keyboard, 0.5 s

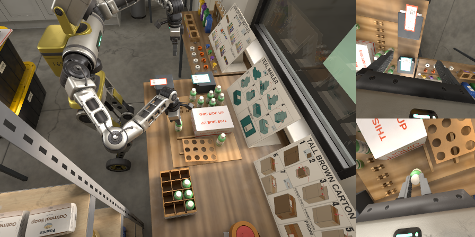R 35 841 540, 26 97 0, -1 0 -100, 21. L 2 654 893, 0 100 0, -8 0 100, 110. Base. Camera 948, 3 84 55, 100 -4 0

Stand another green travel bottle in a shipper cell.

R> d1 r62 s65 e8 x6
